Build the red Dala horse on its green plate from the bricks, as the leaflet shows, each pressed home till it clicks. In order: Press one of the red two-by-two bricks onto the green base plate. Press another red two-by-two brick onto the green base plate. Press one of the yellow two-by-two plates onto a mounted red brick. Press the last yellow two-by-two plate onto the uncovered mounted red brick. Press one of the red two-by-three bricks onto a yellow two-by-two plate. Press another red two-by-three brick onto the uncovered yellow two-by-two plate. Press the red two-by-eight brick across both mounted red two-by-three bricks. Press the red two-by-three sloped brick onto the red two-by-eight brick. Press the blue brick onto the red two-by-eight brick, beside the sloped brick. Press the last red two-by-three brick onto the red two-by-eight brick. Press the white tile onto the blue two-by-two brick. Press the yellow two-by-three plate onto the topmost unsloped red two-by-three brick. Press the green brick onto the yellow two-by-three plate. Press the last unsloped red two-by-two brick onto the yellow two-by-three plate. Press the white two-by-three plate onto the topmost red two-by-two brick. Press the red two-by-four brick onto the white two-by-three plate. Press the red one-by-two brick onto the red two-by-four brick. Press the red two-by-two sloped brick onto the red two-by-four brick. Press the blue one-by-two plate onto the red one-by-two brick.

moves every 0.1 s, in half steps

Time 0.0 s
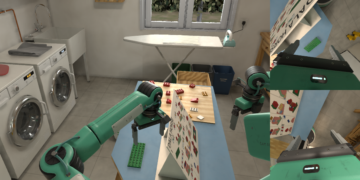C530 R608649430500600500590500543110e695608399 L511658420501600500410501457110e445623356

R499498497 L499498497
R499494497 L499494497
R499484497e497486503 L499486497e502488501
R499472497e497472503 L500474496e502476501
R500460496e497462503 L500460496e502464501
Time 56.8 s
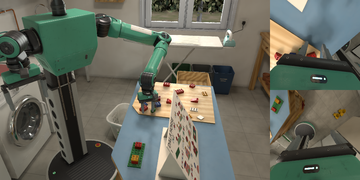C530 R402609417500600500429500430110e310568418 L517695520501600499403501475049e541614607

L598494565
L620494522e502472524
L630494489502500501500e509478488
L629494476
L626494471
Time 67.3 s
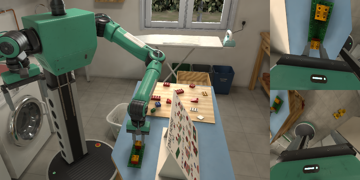C530 R402609418500600500429500430110e310568418 L500702459500600500402500519031e526624546

hold
L500512504
L500504504
L499498504
L499494504
L499492504
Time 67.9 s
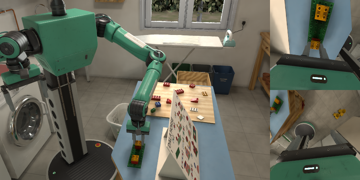C530 R402609417500600500429500430110e310568418 L500702459500600500402500519031e526624546

hold
hold
hold
hold
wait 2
L499500502498498499500
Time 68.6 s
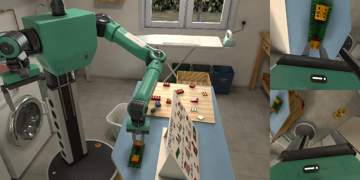C530 R402609417500600500429500430110e310568418 L500701459500600500402500519031e527623546

hold
L499502502
L499502502
L499502502
L501504503
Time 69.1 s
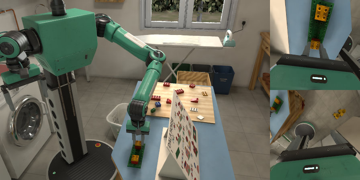C530 R402609417500600500429500430110e310568418 L500702459500600499402500518031e526624546

L501506503
L500510504
L500516504
L500518504
hold
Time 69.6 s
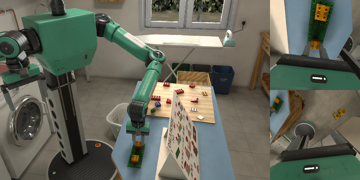C530 R402609417500600500429500430110e310568418 L500703459500600499402500518031e526624546

L500514504
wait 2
L500508504
L500502504
L500500504
L500498504500500500518
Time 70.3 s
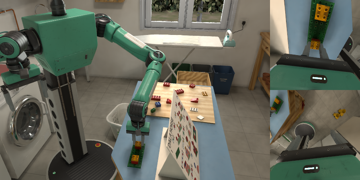C530 R402609417500600500429500430110e310568418 L500703459500600499402500518032e526624546

hold
L499498502
hold
L499496502
L500480506
L502466518
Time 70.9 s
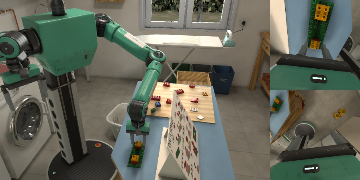C530 R402609417500600500429500430110e310568418 L500702459500600499402500518049e527624547

L509468550
L515482585
L520492612500498500500e545486592
L522494628500494500500
L525494633500492500500
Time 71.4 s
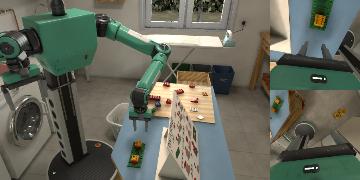C530 R402609417500600500429500430110e310568418 L503697478501600499401501517049e537620567

L522496634502492501500
L522496634502492501500
L522494634502490501500
L522494634501490503500
L522496634502490501500
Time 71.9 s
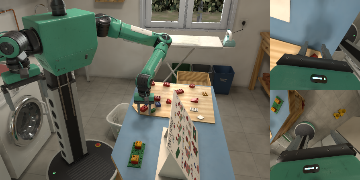C530 R402609417500600500429500430110e310568418 L510696514500600499400500508049e542614602

L522496634500488500500e488458628
L522494634500488500500
L523494633502490501500
L521494632502490501500
L521494632502488501500
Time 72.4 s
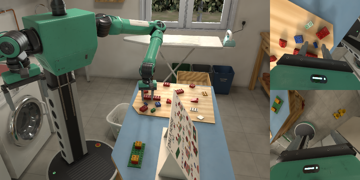C530 R402609418500600500429500430110e310568418 L516694550500600499400500499049e535602637

L523494633502488501500
L523496633500490500500
L521494632500492500500
L520494634502492501500
L521494632502492501500
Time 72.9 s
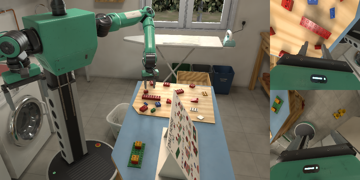C530 R402609418500600500429500430110e310568418 L523693589500600500401500488049e516584664

L521496632500492500500e424438561
L520498627e428446550
L519504610500498500500e448458532
L512512586e468474518
L508520552
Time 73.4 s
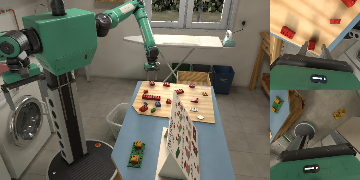C530 R402609418500600500429500430110e310568418 L529694619500600500401500484049e500571676

L503524527
hold
L499504502
hold
L497498501
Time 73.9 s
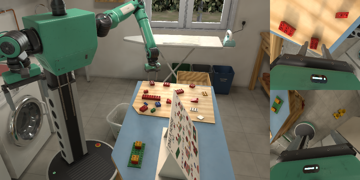C530 R402609418500600500429500430110e310568418 L530698623500600500401500484049e501571675

hold
hold
L498498499
hold
L498500499
L498500499
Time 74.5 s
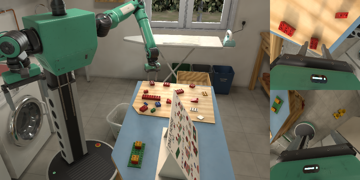C530 R402609418500600500429500430110e310568418 L529698622500600500401500484049e501571675

hold
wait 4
L500510504
L501522509
L501528509
L500530504
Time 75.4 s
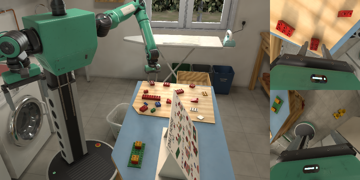C530 R402609418500600500429500430110e310568418 L530702623500600500401500484049e503573674

L500526504
L499520502
L497512501
L497506501
hold
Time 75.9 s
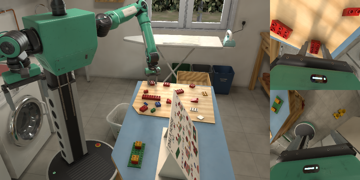C530 R402609418500600500429500430110e310568418 L530707624500600500401500484049e507575672

hold
L498500499500500500460
L498500499500500500460
L497498501500500500460
hold
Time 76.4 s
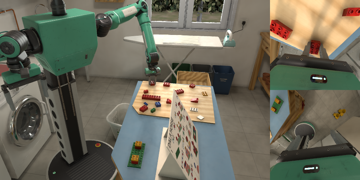C530 R402609418500600500429500430110e310568418 L530707624500600500401500484031e507576672

hold
hold
L498480499
L499460497
L495442479
L489438455
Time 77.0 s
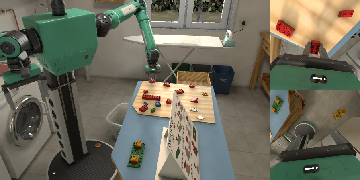C530 R402609418500600500429500430110e310568418 L530700622500600500401500484031e503572674

L484452419500502500500
L480474388500504500500
L479488374500504500500
L478494372500506500500
L475496373498506499500
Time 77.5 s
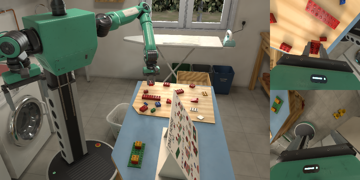C530 R403609417500600500429500430110e310568418 L525693593500600500401500488031e514581667

L474496375498506499500
L475496373499508497500
L477496374501508498500e572564399
L477498374500508500500
L480496373498510499500
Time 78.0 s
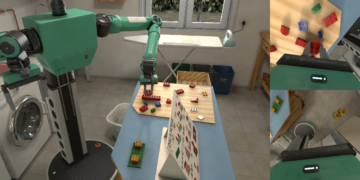C530 R402609418500600500429500430110e310568418 L519692563500600500400500494031e532598643

L475496373498510499500
L474496375500508500500
L474496375500508500500e532540369
L475496373498510499500e524532368
L477496374498510499500e513530368
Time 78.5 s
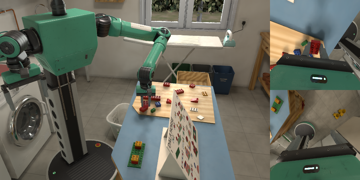C530 R402609417500600500429500430110e310568418 L512691524500600500400500503031e542611609

L477496374498508499500e504528371
L477496374498508499500e496522370
L476496376498508499500
L476496376500508500500
L477496374498508499500
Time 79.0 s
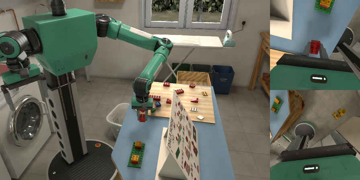C530 R402609417500600500429500430110e310568418 L506691494500600500401500510031e540616575

L477494374498508499500
L478496376498508499500
L478498376498506499500
L478502376498504499500
L480510383498504499500
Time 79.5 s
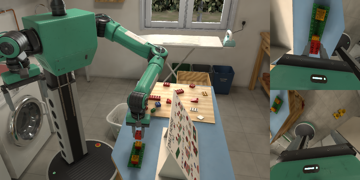C530 R402609417500600500429500430110e310568418 L499691455500600501401500517031e527618543

L482520395
L485528420
L491532445
L498528471
L502518490
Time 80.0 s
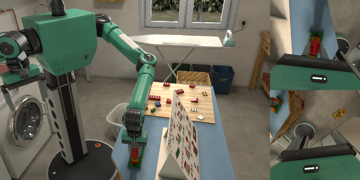C530 R402609417500600500429500430110e310568418 L496697436500600500402500518031e512621525

L502508501
hold
hold
hold
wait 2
L500498506
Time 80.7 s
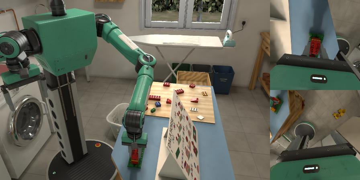C530 R402609417500600500429500430110e310568418 L496699435501600500402501518031e511622525

hold
L500498504
hold
hold
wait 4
L498498506501500503500
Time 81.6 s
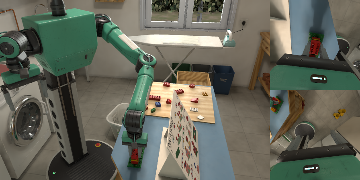C530 R402609417500600500429500430110e310568418 L496699435500600500402500518031e511622525

hold
L499500504
L501502503
L499504502
L499506504
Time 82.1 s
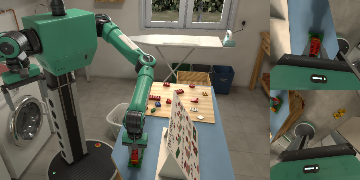C530 R402609417500600500429500430110e310568418 L496700435499600500402499518031e511622525

L499510504
L500514504
L500516504
hold
L499512504
hold
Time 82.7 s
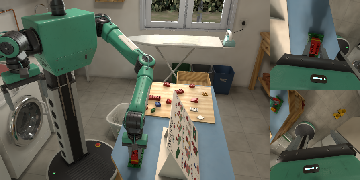C530 R402609417500600500429500430110e310568418 L496700435500600500402499518031e510622525

hold
L500506504
L500500504
L500498504
L499496504500500500518
hold
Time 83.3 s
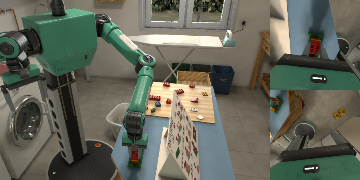C530 R402609417500600500429500430110e310568418 L496700435499600500402499518031e511622525

hold
hold
L501494503
L500480504
L502464511
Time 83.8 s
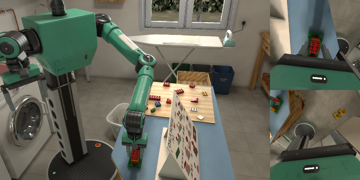C530 R402609417500600500429500430110e310568418 L496699436499600500402499518049e511622526

L507458543498502499500
L515466578500506500500
L521478608500512500500
L523490626500516500500
L523498637502520501500
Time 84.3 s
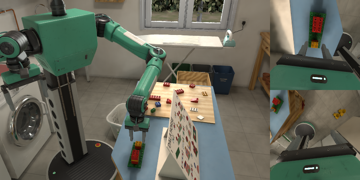C530 R402609417500600500429500430110e310568418 L499692453500600499403500524049e528618545

L521500638502524501500
L519500637502526501500
L519500637502526501500
L519500637502526501500
L517500637501526503500
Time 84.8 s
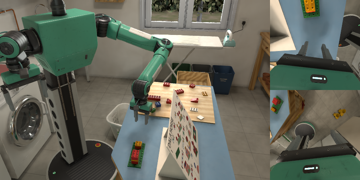C530 R402609417500600500429500430110e310568418 L505691492501600500412501547049e541615576

L514500638501526503500
L516502639502524501500e511470624
L515502636502522501500e502466625
L515502632502518501500e492470623
L510510615502512501500e486476606
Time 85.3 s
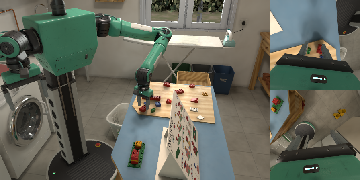C530 R402609417500600500429500430110e310568418 L510692528500600500424500565049e542607611

L510518587
L506522553
L501524526500500500500
L501514509
hold
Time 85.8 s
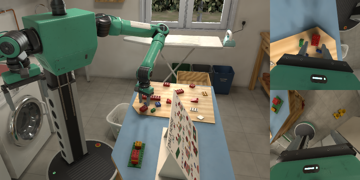C530 R402609417500600500429500430110e310568418 L511697541500600500425500566049e540606623

hold
hold
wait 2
L498500499
hold
hold
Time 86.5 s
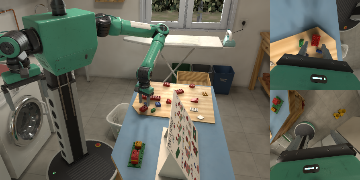C530 R402609417500600500429500430110e310568418 L511697541500600500425500566049e540606622

hold
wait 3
L499512502
L500524504
L500530504
L500528504500502500500
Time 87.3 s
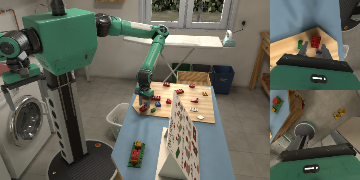C530 R402609417500600500429500430110e310568418 L511703541500600500425500566049e540608622

L499526504
L499522502
L499514502
L499506502
hold
